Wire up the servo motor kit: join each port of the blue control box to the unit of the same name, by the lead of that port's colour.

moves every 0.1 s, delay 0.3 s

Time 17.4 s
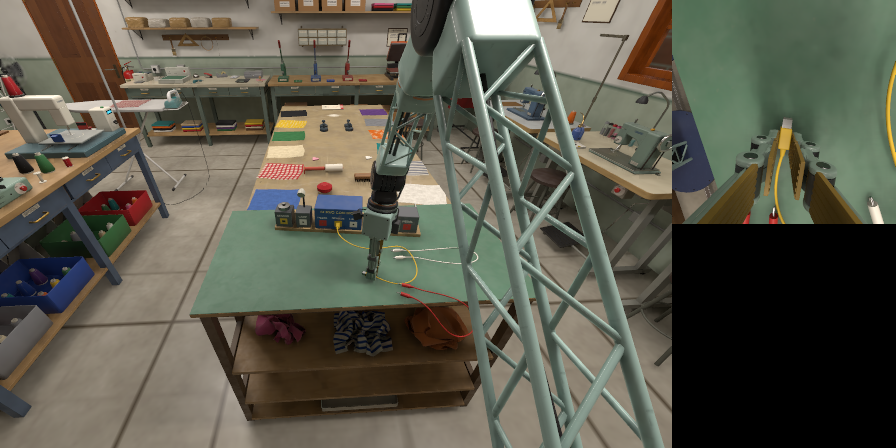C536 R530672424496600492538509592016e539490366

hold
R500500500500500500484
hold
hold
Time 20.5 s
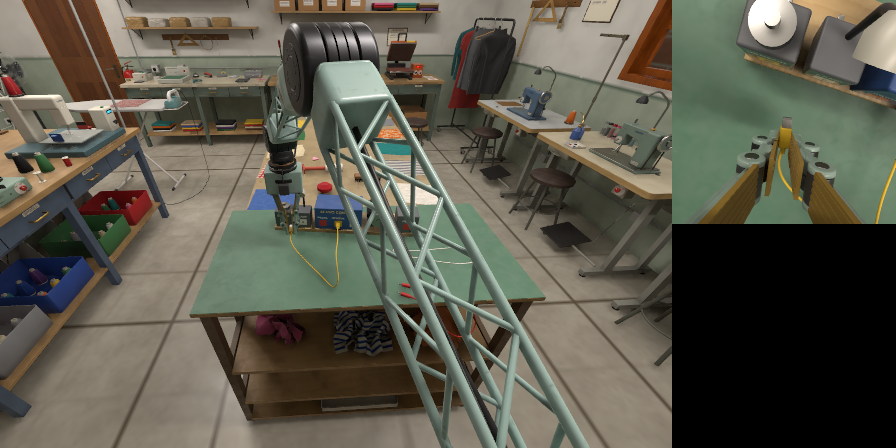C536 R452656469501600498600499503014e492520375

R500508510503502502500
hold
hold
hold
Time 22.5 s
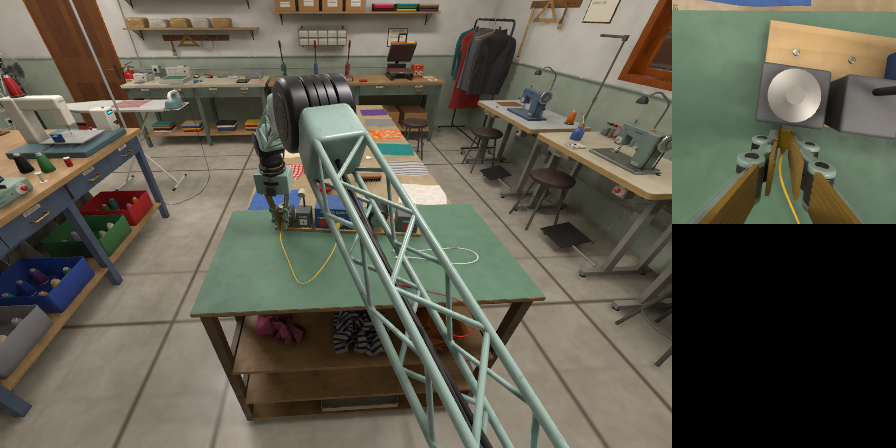C536 R445663483501600506600499492014e489531380

R499499506
R500499505
R500498505
hold
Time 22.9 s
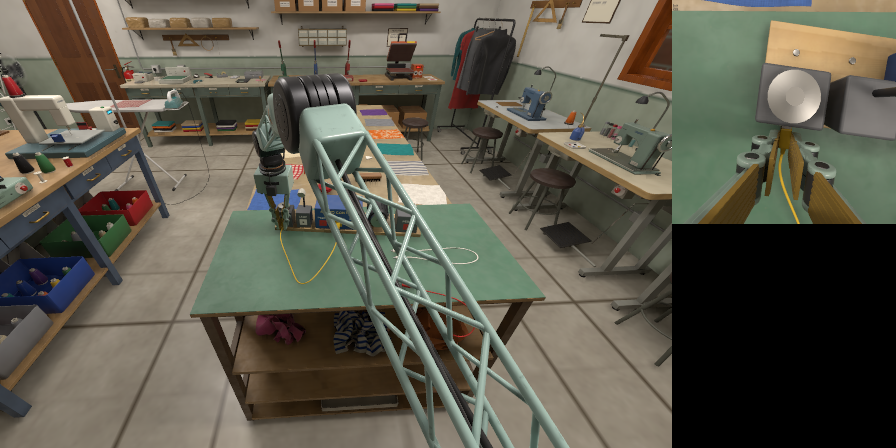C536 R445663483501600507600500492014e489530380

hold
R500499503499500500500
R500498502495500501500
R500498503490500501500
R501497503488500501500
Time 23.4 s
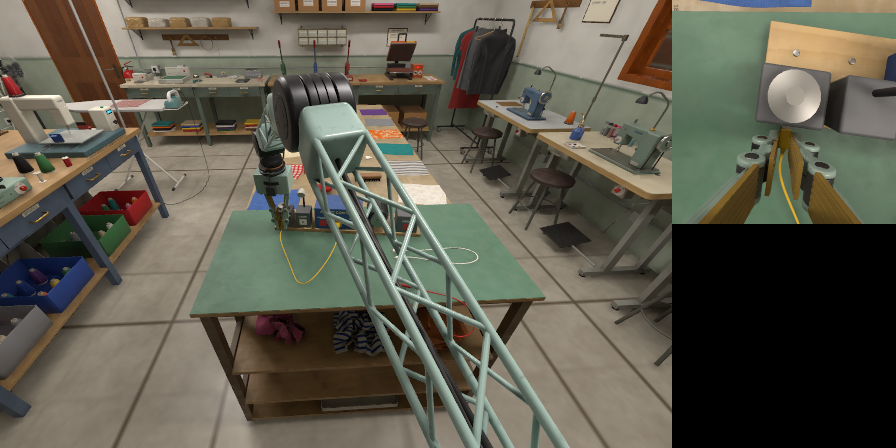C536 R445663483501600506600500492014e489531380

R500498504489500501500
R500498504491500501500
R500499503495500501500
R500500502
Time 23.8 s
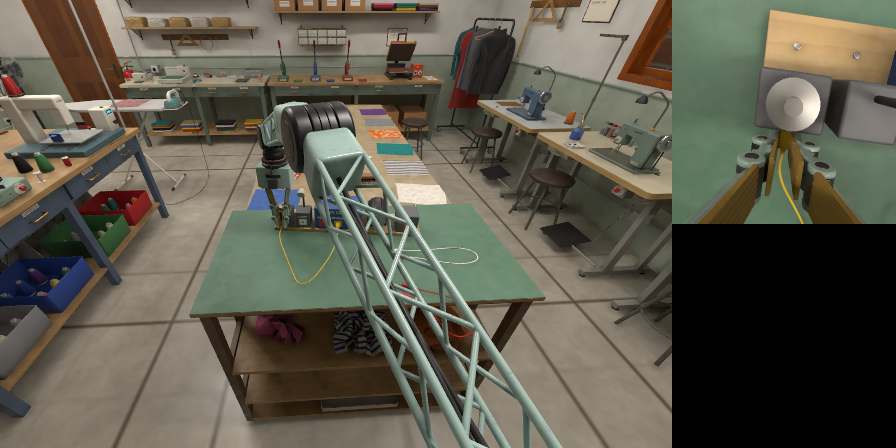C536 R445662483499599486600500492014e490548388

R500501502
R500501503501500500500
hold
R500501502501500500500
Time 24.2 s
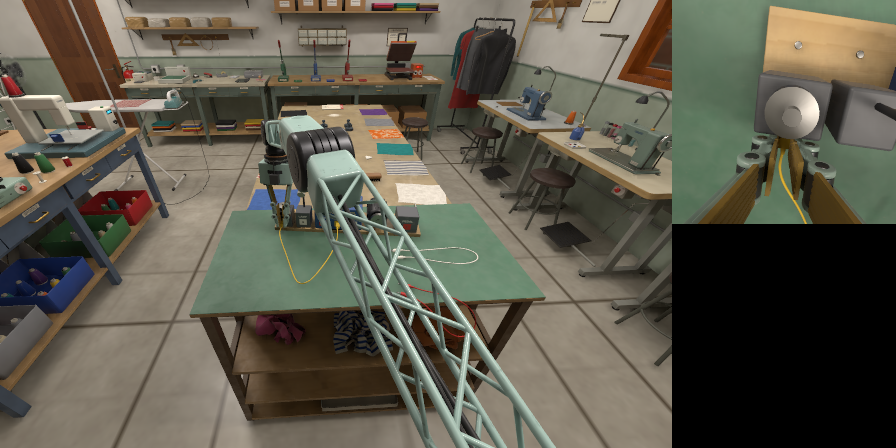C536 R445662484499599483600500492014e491556391

hold
hold
R500501502500500500510
R500501502500500500508
hold
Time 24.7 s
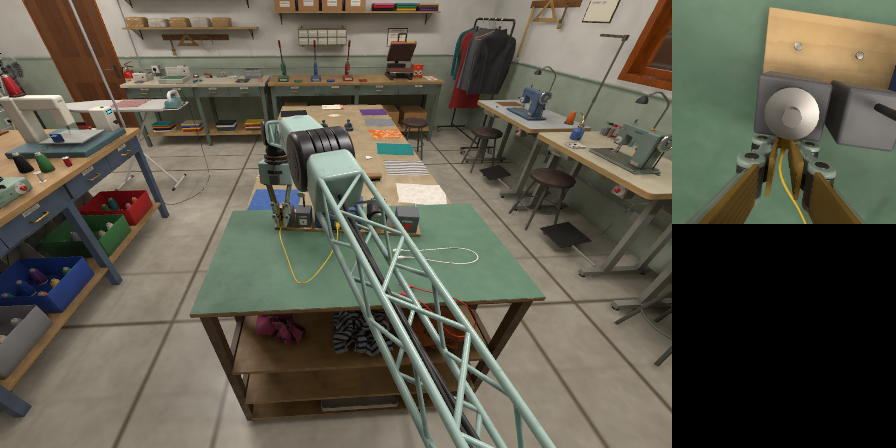C536 R445662484499599484600500492014e491556391

R500501502501500500500
hold
hold
hold
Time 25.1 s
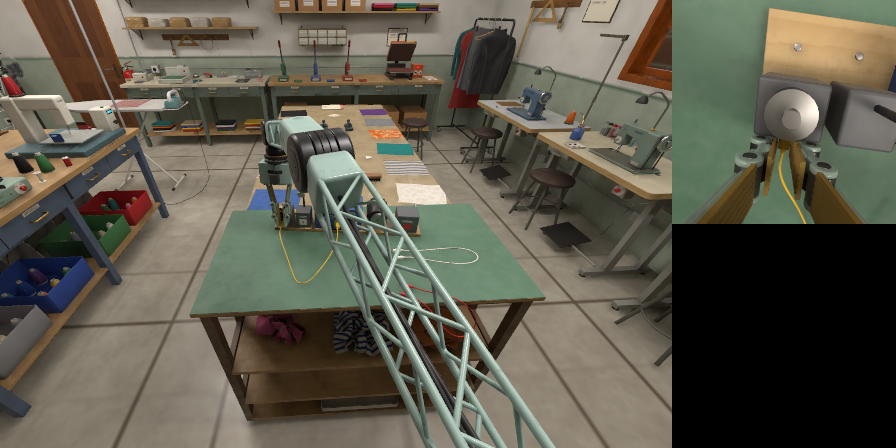C536 R445662485499599484600500492022e491557391

hold
R500501499503500500500
R500502498506500499500
R499501497508500499500
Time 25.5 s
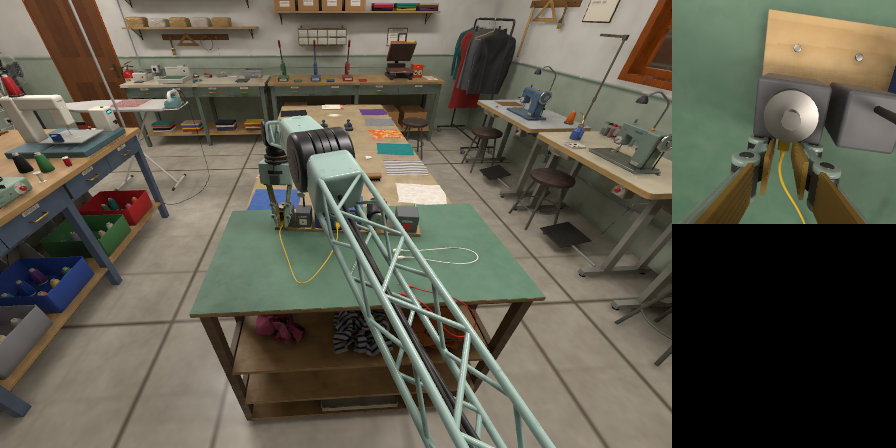C536 R445662485499599484600500492022e491556391

R499502497508500499478
R500501498508500499500
R500498499508500500500
R500498500
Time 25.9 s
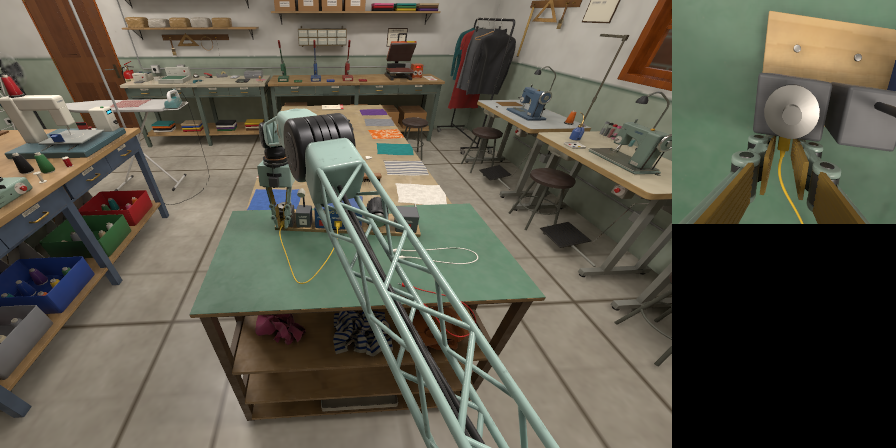C536 R445663484499600492600500492022e490544386

hold
hold
hold
hold
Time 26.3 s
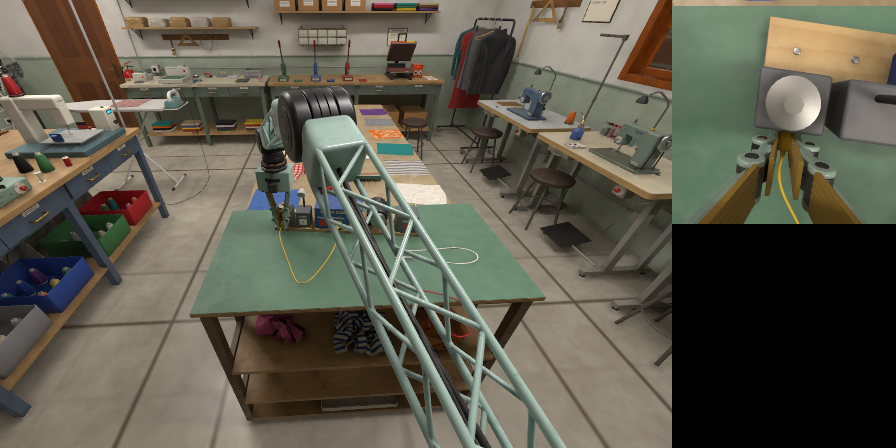C536 R445664484500600500600500492013e490536383

R500497505500500500500
R501497508498500500500
R501497510
R501498510
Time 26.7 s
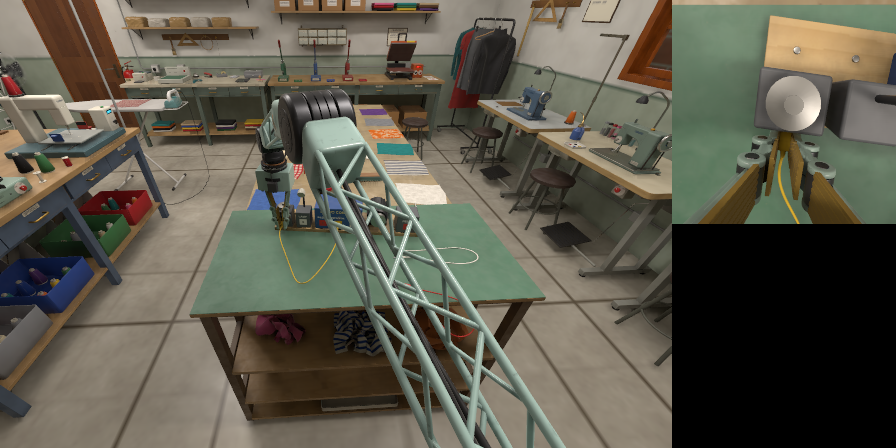C536 R445664484500600499600500492013e490538384

hold
hold
R500498504
R500498502
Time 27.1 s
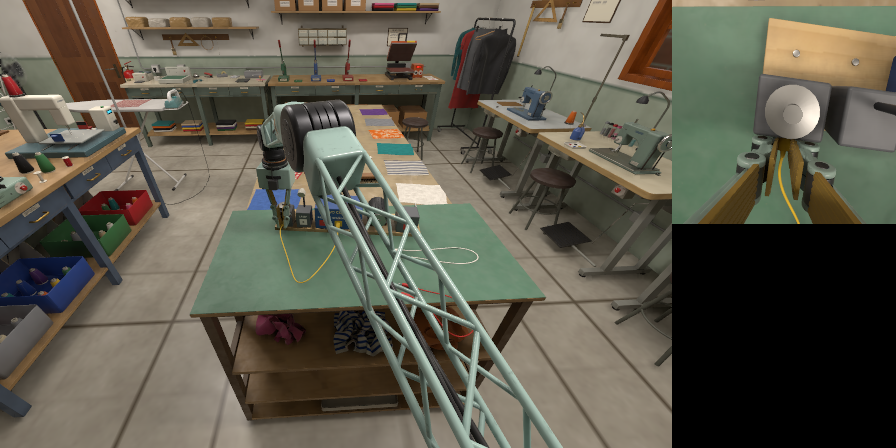C536 R445663485500600495600500492013e490542386

R500498500
R500498499
hold
hold
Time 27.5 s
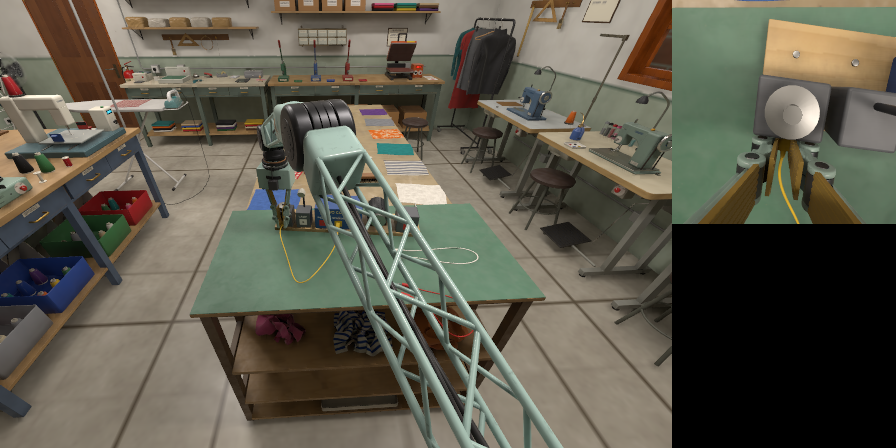C536 R445663485500600496600500492013e490541385

R501498499500500500510
hold
R500498499
hold
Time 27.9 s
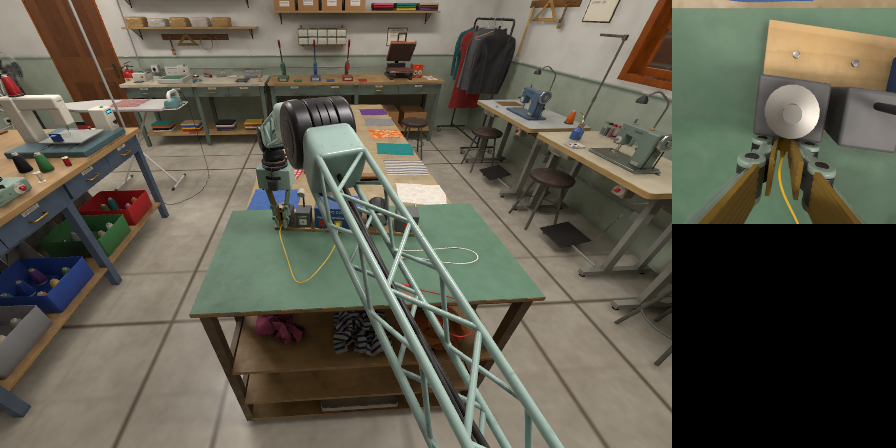C536 R445663485500600497600500492013e490540385

hold
hold
hold
hold
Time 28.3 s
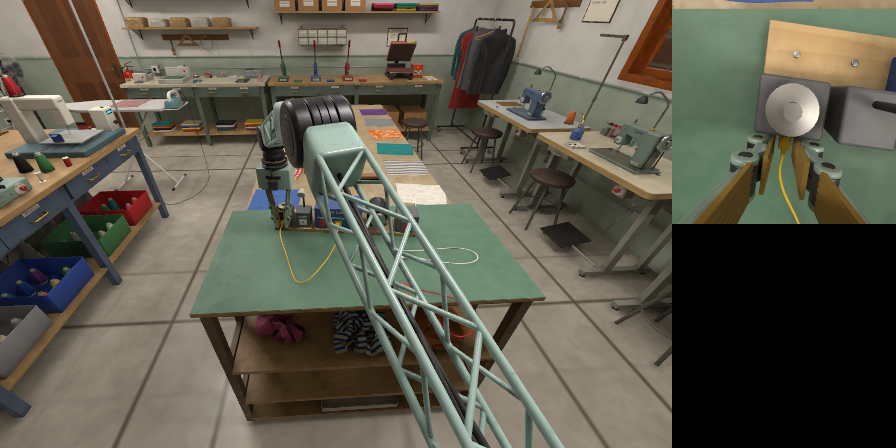C536 R445663485500600497600500492024e490540385

R501493495
R505486488
R520480480501496500500
R538483475500491500500
R553488475500485500500
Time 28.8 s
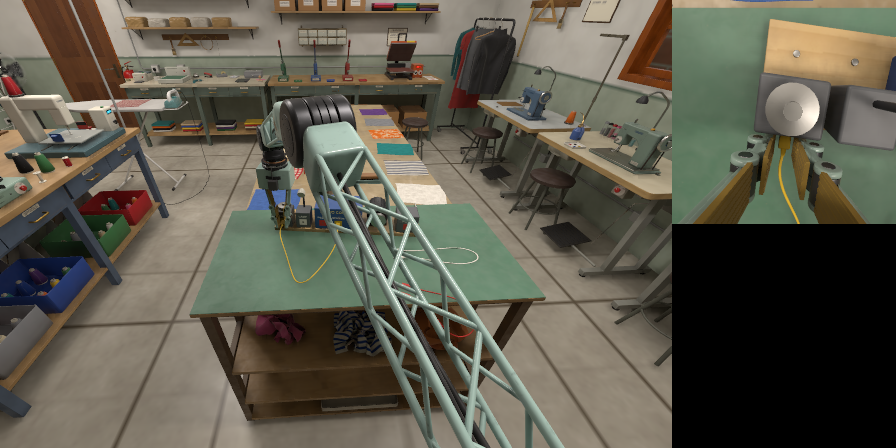C536 R446661483500600497600500492023e491535383

R560495480499480500500
R562499484499476499500
R562500487499473499500
R561499488499471499500
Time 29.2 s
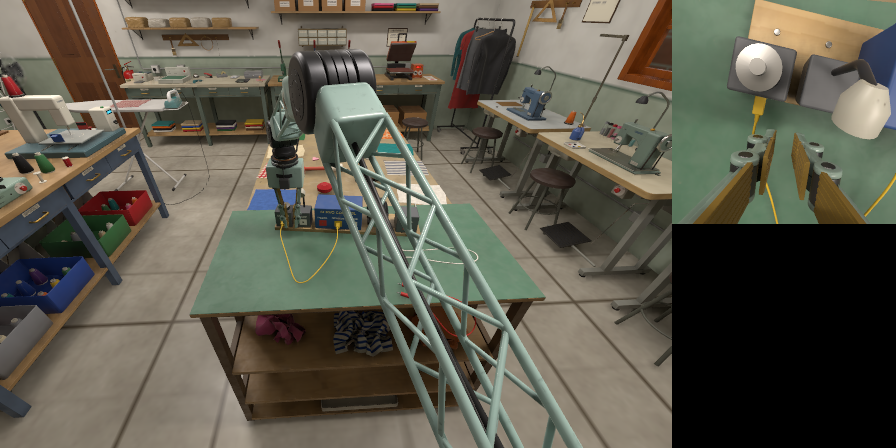C536 R462656474499600499600501508024e502515376

R561500490499470499500
R559501491499469498500
R559500491499469498500
R558500491499469499500
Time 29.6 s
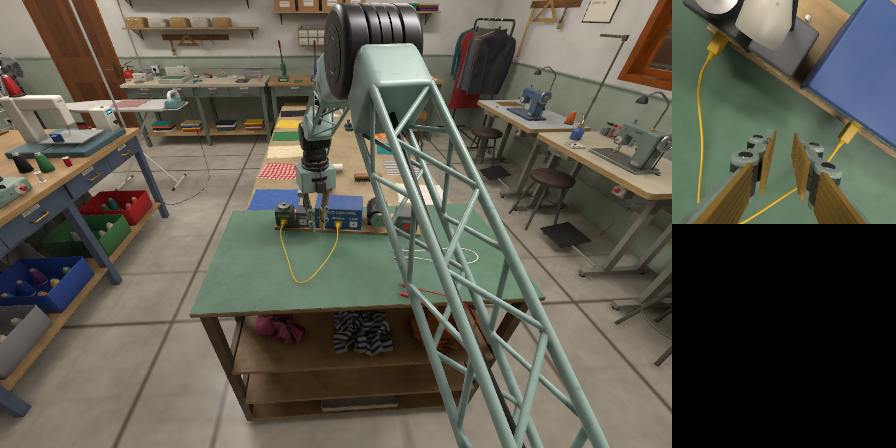C536 R488656468499600500589501547024e517504374

R559500491499469499500
R560500491500470499500
R560501491500471499500
R561502490500472499500
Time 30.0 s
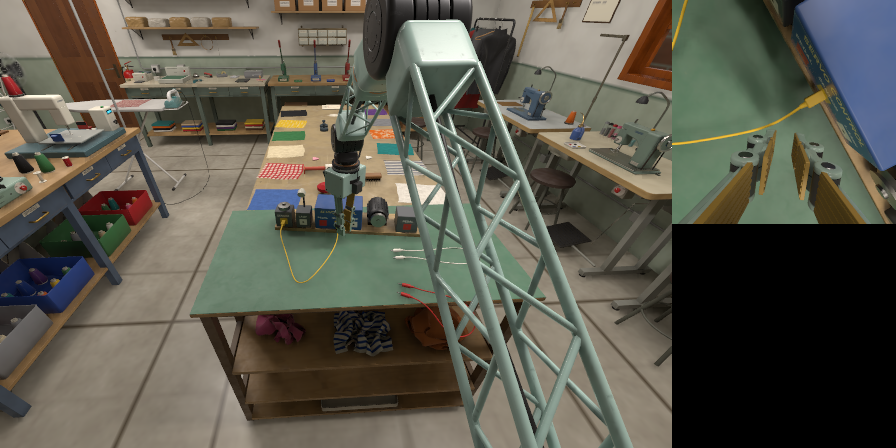C536 R513656464500600500559500581024e531498372

R561504490499474499500
R558513490500477499500
R551522491500481499500
R536522493500487498500
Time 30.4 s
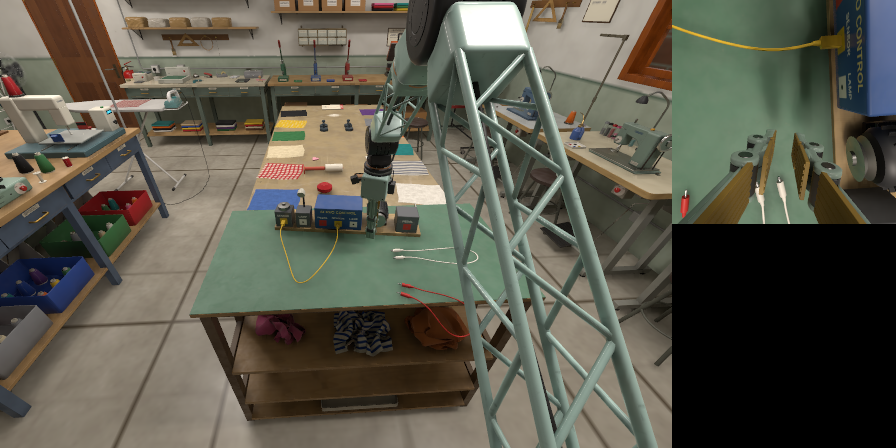C536 R538656460499600500519500598024e546495370

R522516496499493498500
R509508499500497498500
hold
R499500500500500499500
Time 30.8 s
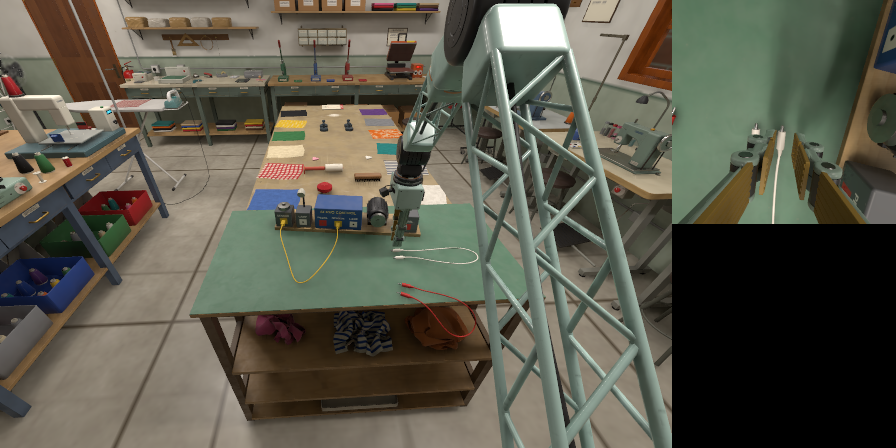C536 R557664456499600500495500600023e555497372

hold
hold
R499503500
R500507500
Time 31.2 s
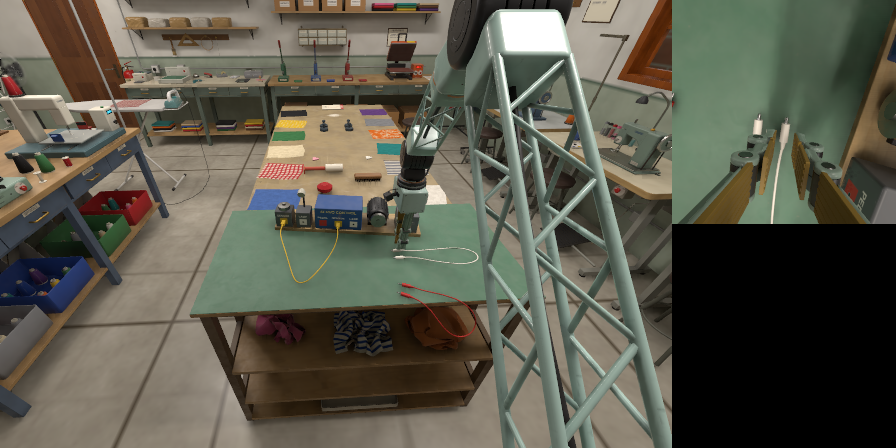C536 R559665456500600500493500600024e555498373

R500513500
R500516500
R500514500
R500509500
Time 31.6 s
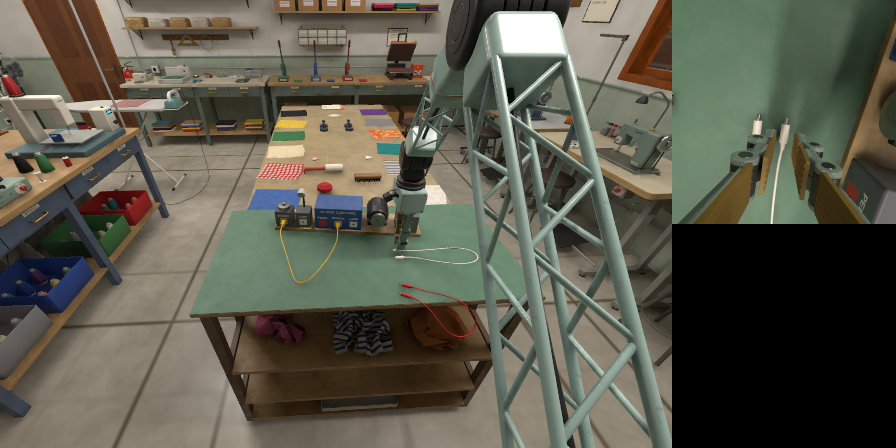C536 R559667457500600500493500600024e555499374

R500504500
hold
hold
R500500500500500500476
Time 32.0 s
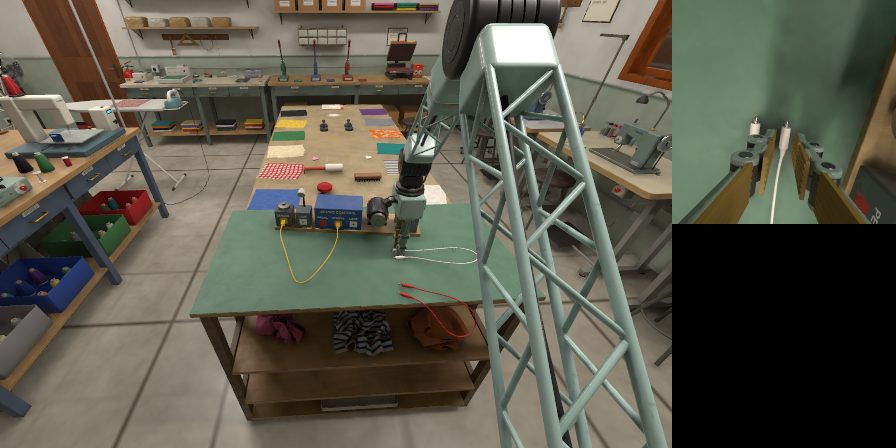C536 R559672457500600500493500600024e555502376

hold
hold
hold
hold
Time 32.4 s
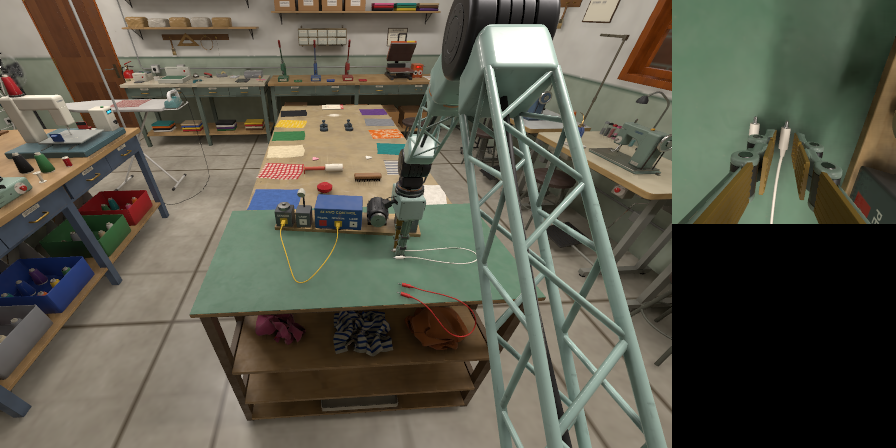C536 R559672457500600500493500600015e555502376

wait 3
R497493501
R494485501500502500500
R489474502500510500500
R485468504500520500500
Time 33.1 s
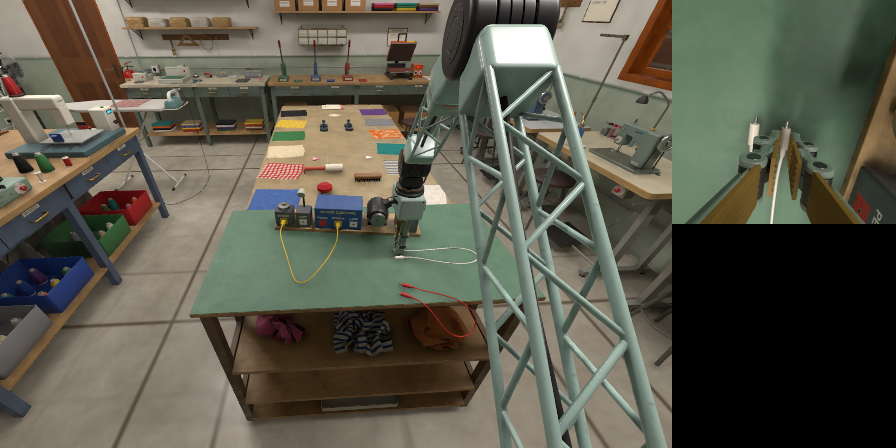C536 R559672457500600500493500600011e555501375

R479470506499528500500
R473478507499532500500
R469488508499534500500
R469495508500535500500
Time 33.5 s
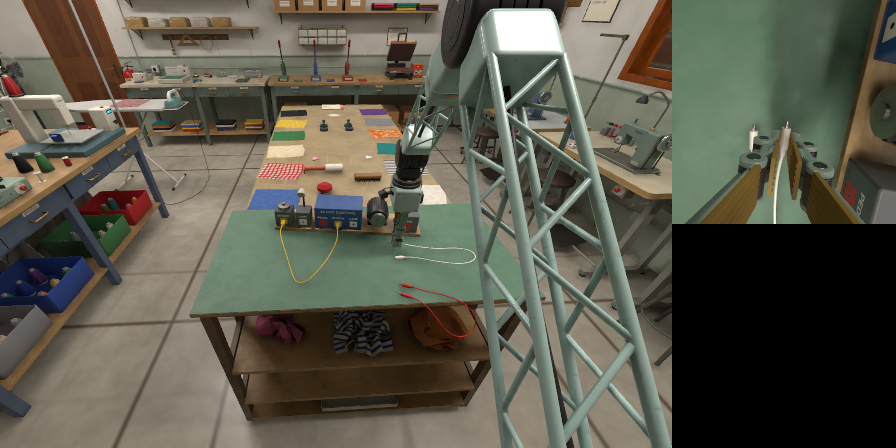C536 R553661458500600501513499599011e551495371

R469500508500535501500
R469501508500535501500
R469500508500534501500
R469500508501534500500
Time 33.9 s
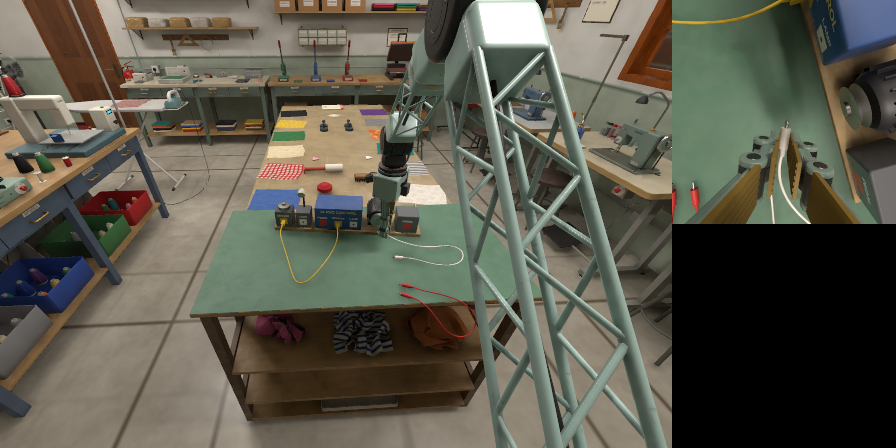C536 R541656461501600500560500580011e544496371

R468500509501534501500
R467502509500534501500
R471508515500532501500
R476514520500528500500
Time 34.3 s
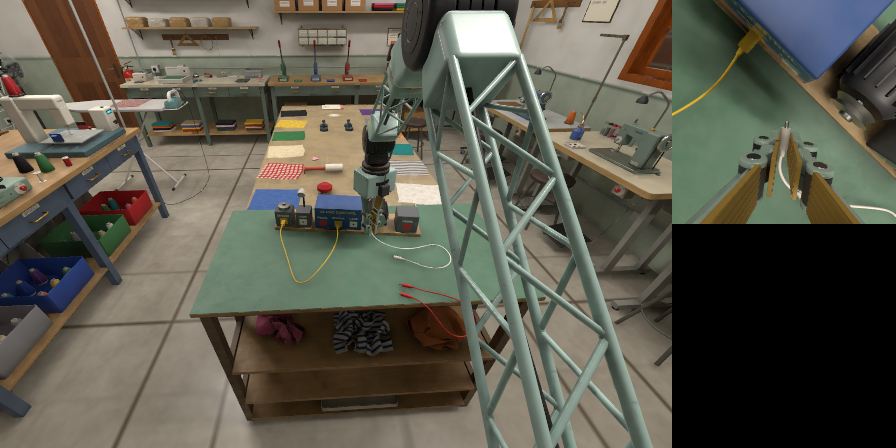C536 R526656465501600500594499535011e536499373

R486515519501519501500
R495512514502510501500
R500505506502504501500
R501502502
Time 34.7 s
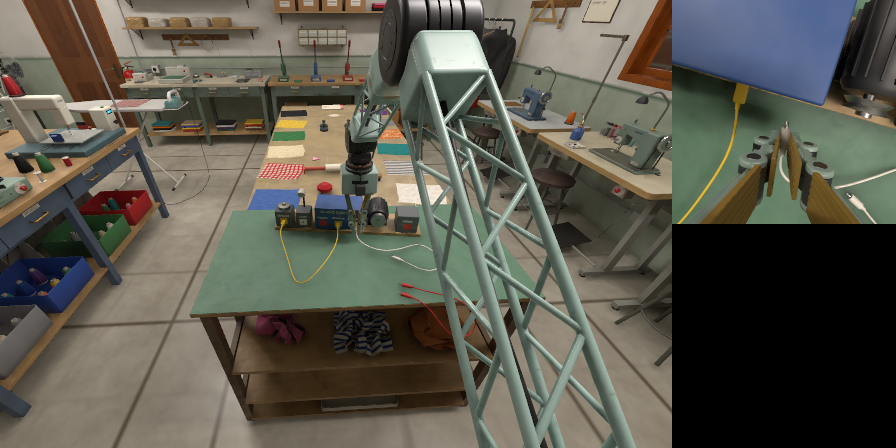C536 R516660471501600498600499498011e530507378

hold
hold
R500500503
R500499506
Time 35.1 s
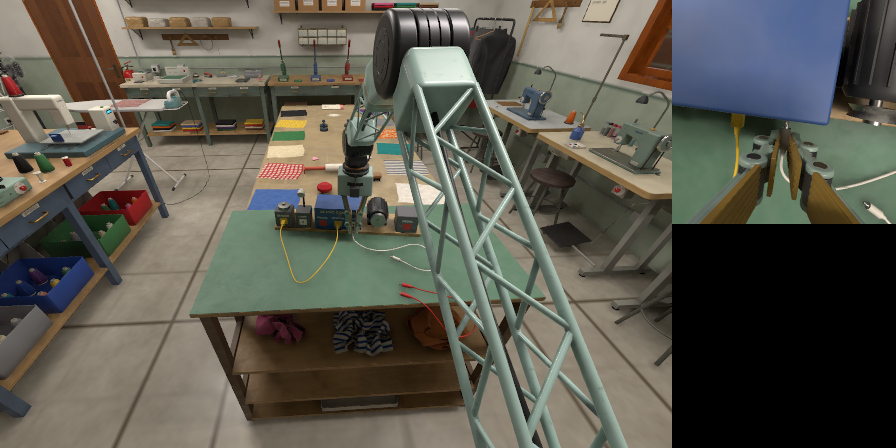C536 R516663474500600500600500492011e530509379

R500500508
R500500508
R501501508
R501501508
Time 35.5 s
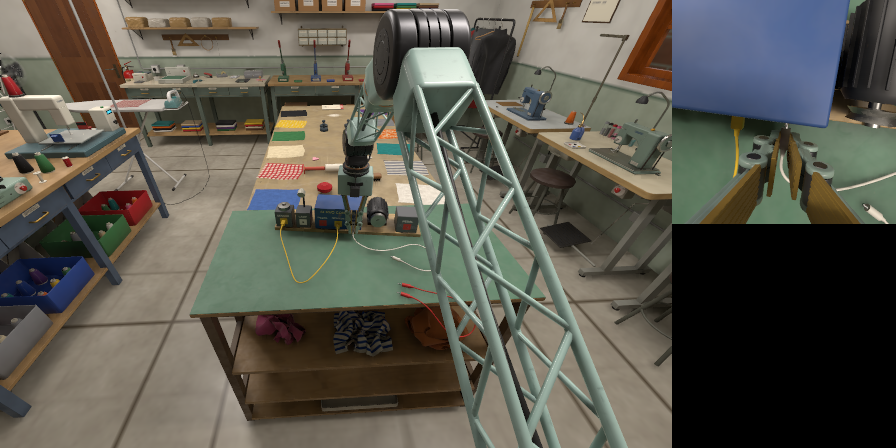C536 R516662475500600500600500492011e530510380

R501500509
R500500509
R500500508
R500500507
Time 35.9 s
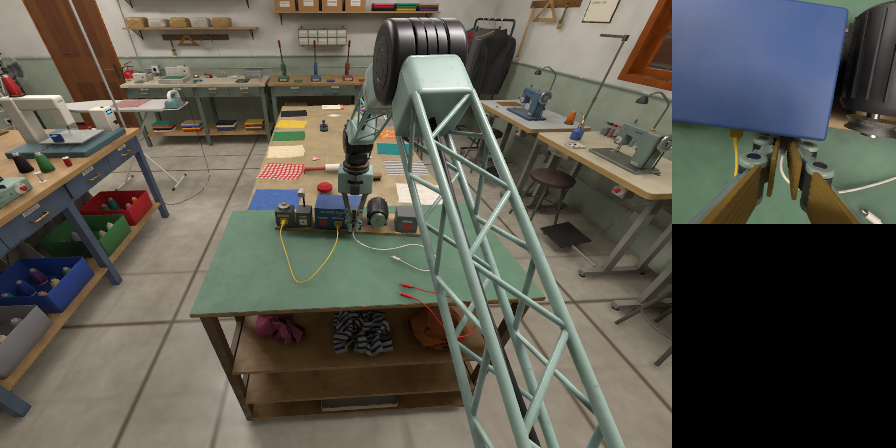C536 R516662478500600499600500492011e530513382

R500500503
R500500501
R500500500
R500500499
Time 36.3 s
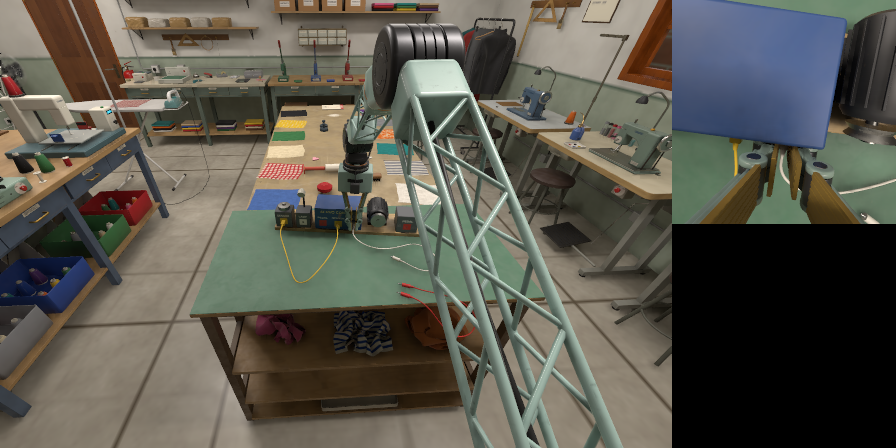C536 R516662480500600499600500492011e530513383

hold
hold
R500500498500500500513
hold
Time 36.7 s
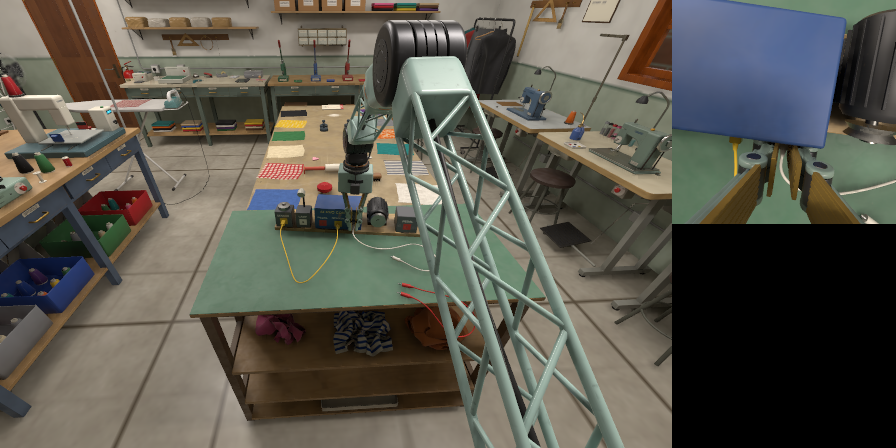C536 R516663479500600500600500492011e530512382

hold
hold
R500500500
hold
hold
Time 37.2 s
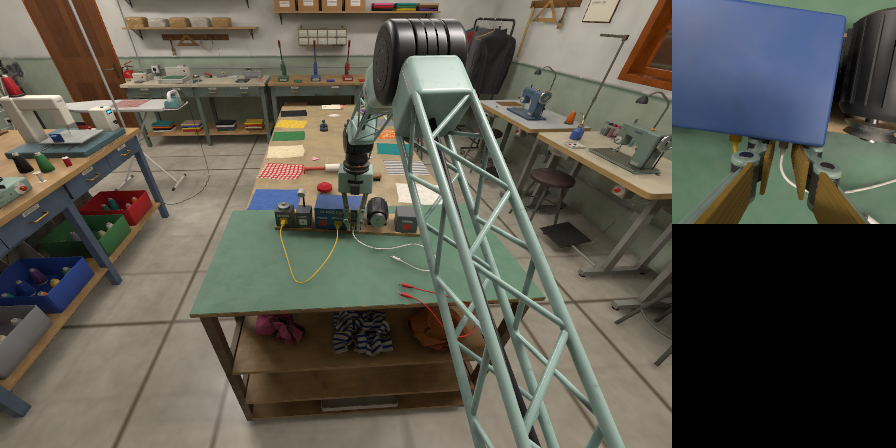C536 R516662479500600500600500492024e530512382

hold
R500493495
R502487489500499500500
R511481477500495500500
R522483469500490500500
R532489466500482500500
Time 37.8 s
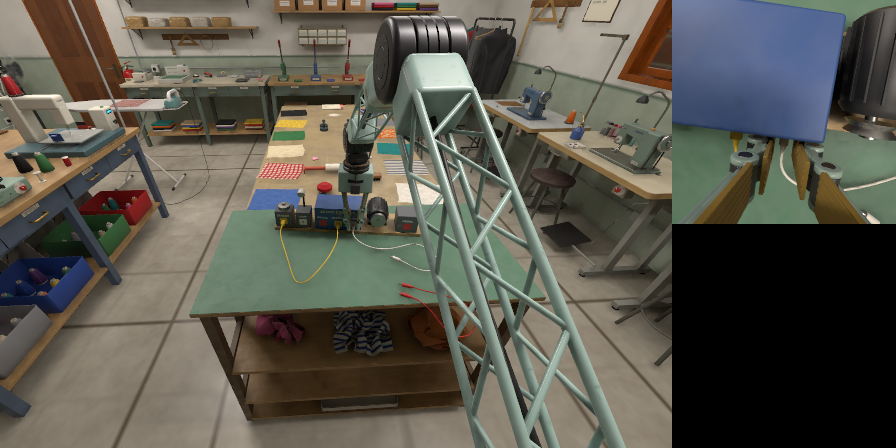C536 R517660477500600500600500492024e531509380

R538496468499474500500
R541501471498468500500
R540501473498466500500
R539504473498466499500
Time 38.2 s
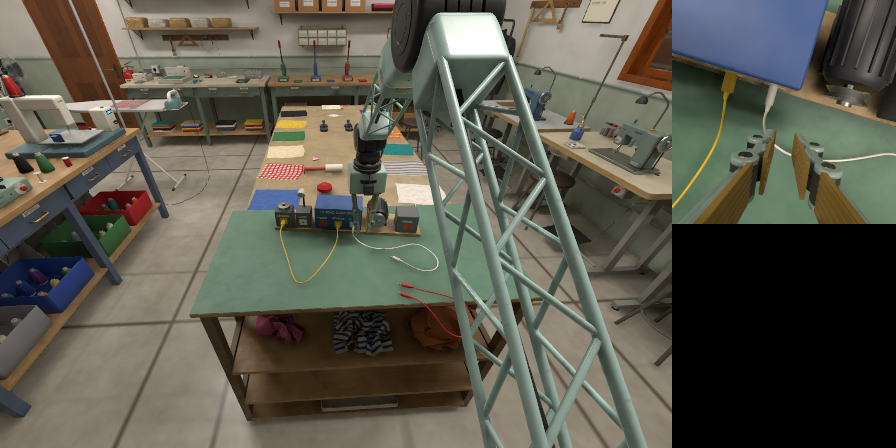C536 R530656462500600502597500523024e538496371

R538509474499467499500
R536515474499470499500
R533520477499475499500
R524520483498482499500
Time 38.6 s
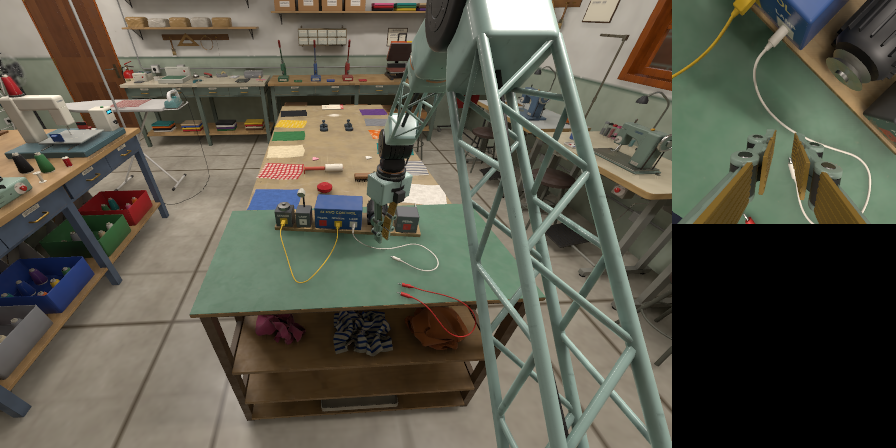C536 R547658451499600501574500567024e547490366

R516514489499490499500
R507507495499496498500
hold
hold
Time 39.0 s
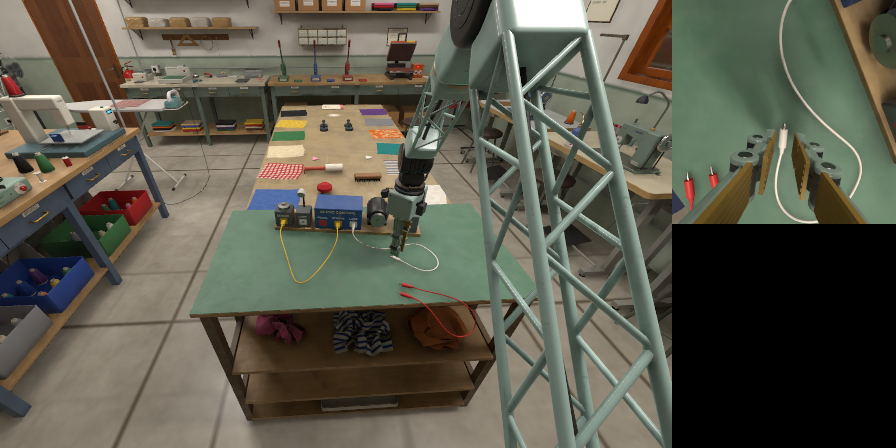C536 R555665444499600501558500582024e554491367

hold
R500503500500500500500
R500507500
R500513499
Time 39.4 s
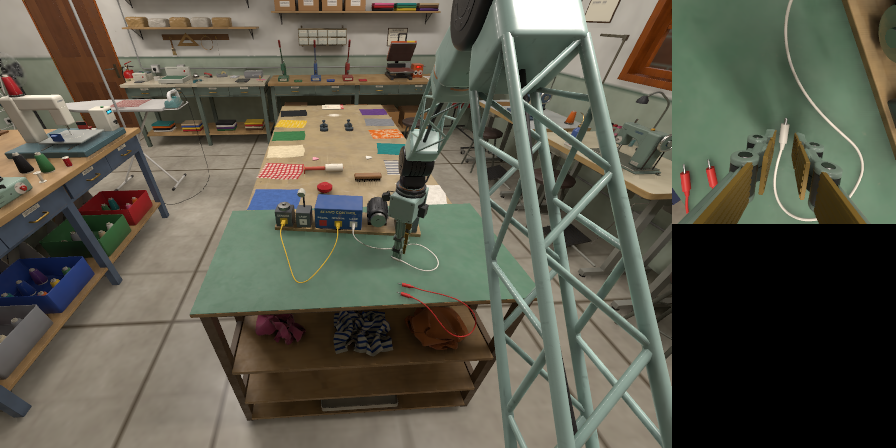C536 R556665444500600500557500582024e554491367

R499516499
R499514499
R500509499
R500504500
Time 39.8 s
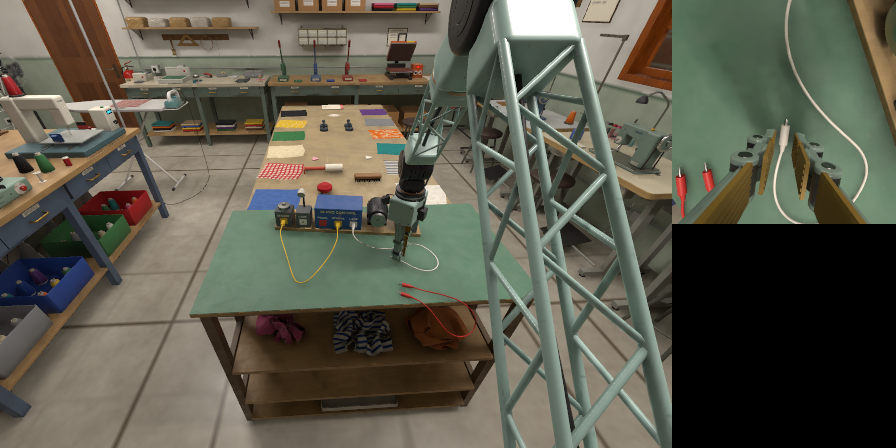C536 R556670444500600500557500582024e554494369

hold
R500500500
R500500500500500500476
hold
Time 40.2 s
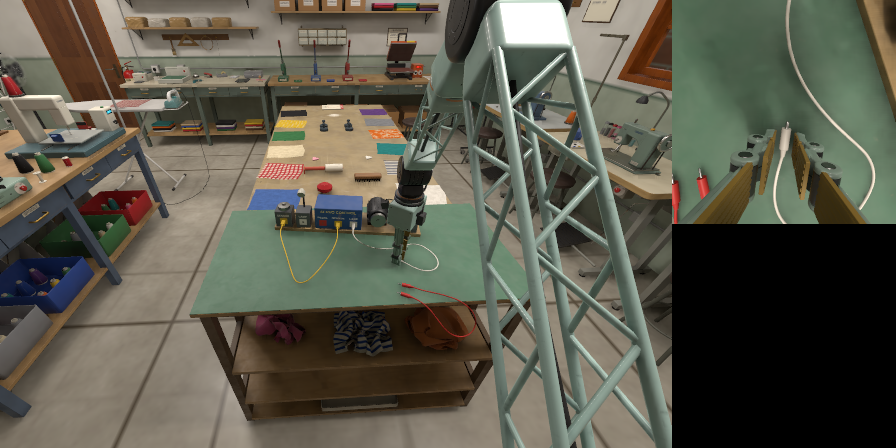C536 R556672444500600500557500582024e554495371

hold
hold
hold
hold
hold
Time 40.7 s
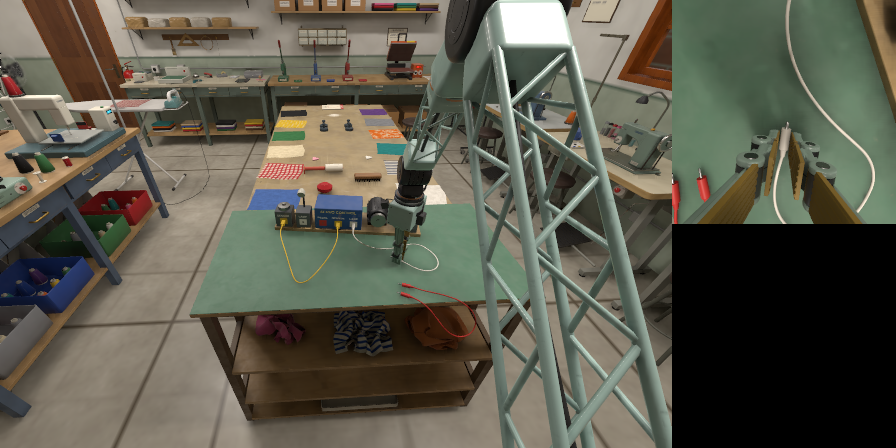C536 R556672444500600500557500582011e554495371

hold
R497493501
R493483502500501500500
R485468504500505500500
R475461507500509500500
R460468512499513500500
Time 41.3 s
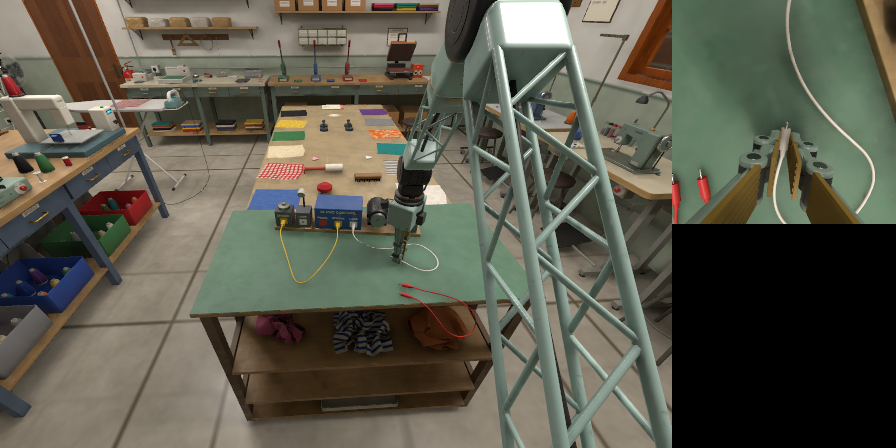C536 R555671444500600500557500582010e553493369

R448483517499515500500
R441496519499517500500
R439499518500519500500
R440500518501520501500
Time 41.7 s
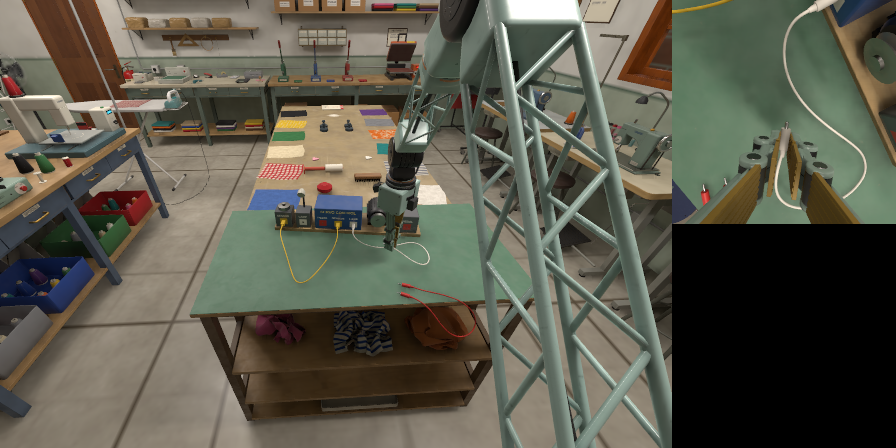C536 R542657448500600500569500573010e543489365

R441501518501520502500
R441500518501521502500
R440502518501521502500
R440501518501521501500
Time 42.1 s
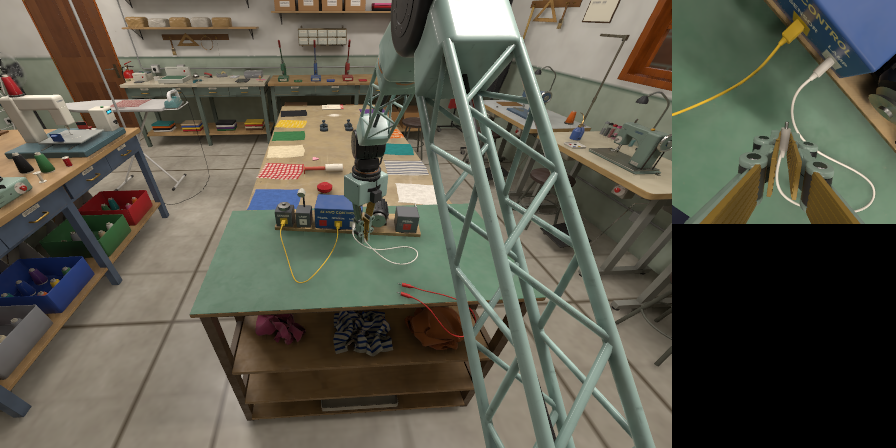C536 R517656455502600499586499551010e529495369

R441501518501520501500
R441501519502519501500
R441502519502517502500
R446507523501515502500
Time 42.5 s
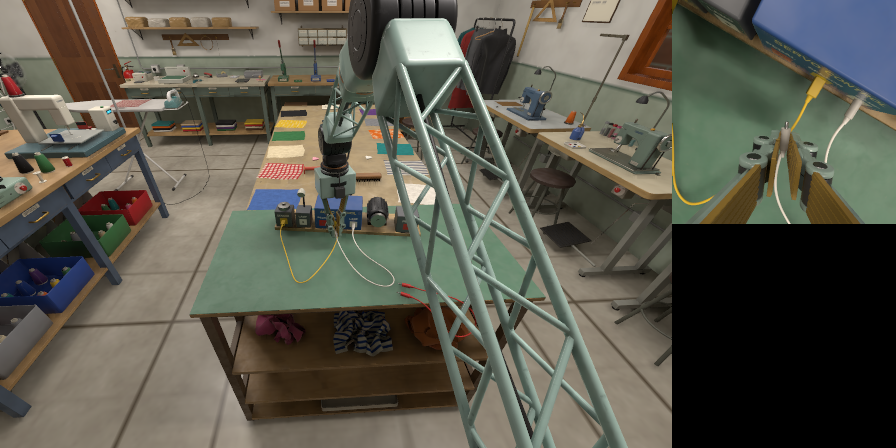C536 R492656463502600499598499522010e514503372

R457513526501512502500
R475517524501508502500
R491514517502504502500
R499508510
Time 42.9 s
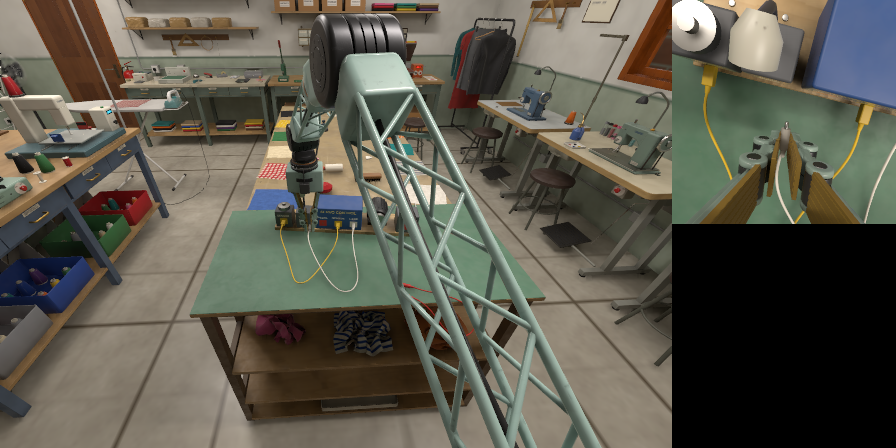C536 R469658472502600498600498497010e502517378

hold
R501500500
hold
hold
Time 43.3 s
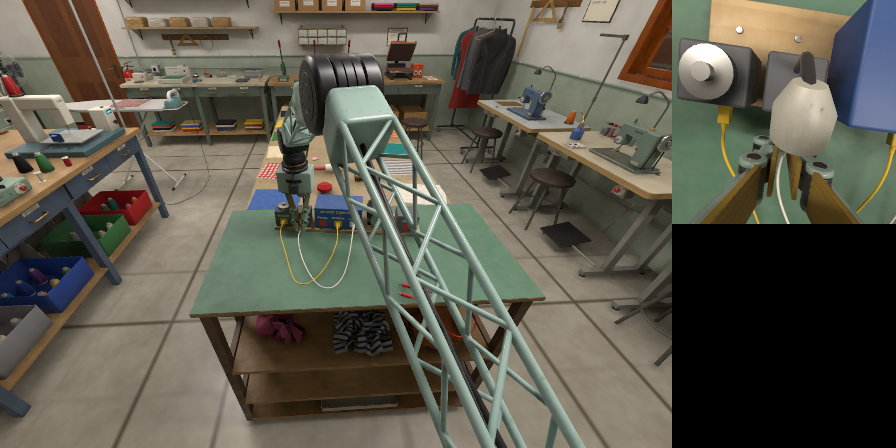C536 R465662478500600499600500492010e501523381

hold
hold
R501500501
hold
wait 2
